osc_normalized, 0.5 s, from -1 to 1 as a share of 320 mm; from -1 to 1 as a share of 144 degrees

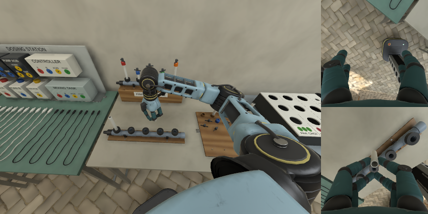R 447 -173 946, 0 1 -100, -96 -28 0, 10, tips 19 -13 130, 19 13 130, -19 5 128, -19 -6 128. L 328 376 1068, 0 0 -100, 0 -100 0, 112, tips 19 66 131, 19 -66 131, -19 -66 131, -19 66 131. Base. Head -29 47. Camera 122 -38 1390, 59 -34 -73, -49 -87 0

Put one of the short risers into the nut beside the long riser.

[0.047, 0.309, -0.012, -0.003, 0.000, 0.084, 1.00, 0.000, 0.000, 0.000, 0.000, 0.000, 0.000, 0.000, 0.000, 0.000, 0.000, 0.000, 0.000, 0.000, 0.003, -0.001, 0.000, 0.000, 0.000, -1.00, 0.000, 0.000, 0.000, 0.000, 0.000, 0.000, 0.000, 0.000, 0.000, 0.000, 0.000, 0.000, 0.000, 0.000, 0.000, 0.000, 0.000]
